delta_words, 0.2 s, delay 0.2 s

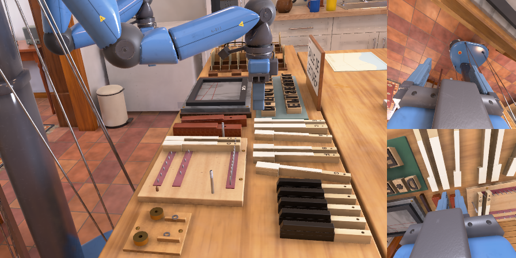R 143 322 800, -1 100 0, -18 -1 -98, 19. L -186 284 1236, 0 100 0, 17 0 -99, 94. Base. Camera 1294, -4 43 90, 100 9 0

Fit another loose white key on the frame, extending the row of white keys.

R right 66 down 18 away 34 tipaway 0 L right 0 B500500500
